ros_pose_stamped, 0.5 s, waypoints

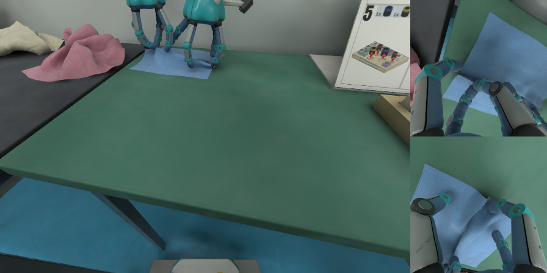R 565 8 799, 2 7 -100, -83 56 3, 78, tips 0 -52 123, 29 0 123, 0 40 123, -98 0 107. L 611 127 815, 0 -3 -100, 86 -52 1, 0, tips 0 -3 120, 40 0 123, 0 -10 119, -35 0 123. Base. Head 0 46. Camera 159 0 942, 69 0 -72, 0 -100 0
right_pose: {position: {x: 0.5648, y: 0.0085, z: 0.7986}, orientation: {x: -0.467, y: 0.884, z: 0.028, w: 0.024}}
right_gripper: {position: 0.0777}
right_thumb: {thumb_x: 0.0000, thumb_y: -0.0515, thumb_z: 0.1229}
right_index: {index_x: 0.0292, index_y: 0.0000, index_z: 0.1230}
right_middle: {middle_x: 0.0000, middle_y: 0.0396, middle_z: 0.1230}
right_ring: {ring_x: -0.0982, ring_y: 0.0000, ring_z: 0.1065}
left_pose: {position: {x: 0.6111, y: 0.1267, z: 0.8149}, orientation: {x: 0.871, y: 0.491, z: -0.010, w: 0.014}}
left_gripper: {position: 0.0000}
left_thumb: {thumb_x: 0.0000, thumb_y: -0.0026, thumb_z: 0.1205}
left_index: {index_x: 0.0401, index_y: 0.0000, index_z: 0.1234}
left_middle: {middle_x: 0.0000, middle_y: -0.0103, middle_z: 0.1190}
left_ring: {ring_x: -0.0347, ring_y: 0.0000, ring_z: 0.1230}
base: {forward: 0.0000, left: 0.0000, turn_left: 0.000}
head: {pan: 0.000, tilt: 0.801}

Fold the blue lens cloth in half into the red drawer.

right_pose: {position: {x: 0.5692, y: 0.0077, z: 0.8073}, orientation: {x: -0.487, y: 0.872, z: 0.034, w: 0.022}}
right_gripper: {position: 0.0784}
right_thumb: {thumb_x: 0.0000, thumb_y: -0.0517, thumb_z: 0.1228}
right_index: {index_x: 0.0302, index_y: 0.0000, index_z: 0.1234}
right_middle: {middle_x: 0.0000, middle_y: 0.0402, middle_z: 0.1231}
right_ring: {ring_x: -0.0979, ring_y: 0.0000, ring_z: 0.1059}
left_thumb: {thumb_x: 0.0000, thumb_y: -0.0193, thumb_z: 0.1059}
left_index: {index_x: 0.0404, index_y: 0.0000, index_z: 0.1230}
left_middle: {middle_x: 0.0000, middle_y: 0.0118, middle_z: 0.1029}
left_ring: {ring_x: -0.0347, ring_y: 0.0000, ring_z: 0.1229}
head: {pan: -0.002, tilt: 0.801}
